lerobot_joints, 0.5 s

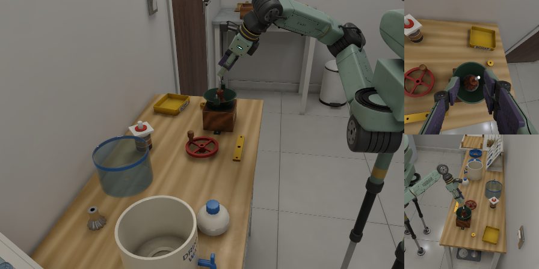R joints 91 111 -52 114 -85 95 39, 646 -217 237, 50 -28 -82, -21 -96 20, 40. Torso joints 538. Base. Camera 573 771 623, 13 -83 -55, -99 -13 -5
{"j1.pos": 91.0, "j2.pos": 111.1, "j3.pos": -52.4, "j4.pos": 114.4, "j5.pos": -84.6, "j6.pos": 95.4, "j7.pos": 39.2, "grip.pos": 33, "t1.pos": 537.7, "forward.pos": 0.0, "left.pos": 0.0, "turn_left.pos": 0.0}

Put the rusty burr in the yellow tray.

{"j1.pos": 95.8, "j2.pos": 104.0, "j3.pos": -59.9, "j4.pos": 125.5, "j5.pos": -99.1, "j6.pos": 86.2, "j7.pos": 62.9, "grip.pos": 33, "t1.pos": 537.8, "forward.pos": 0.0, "left.pos": 0.1, "turn_left.pos": 0.0}
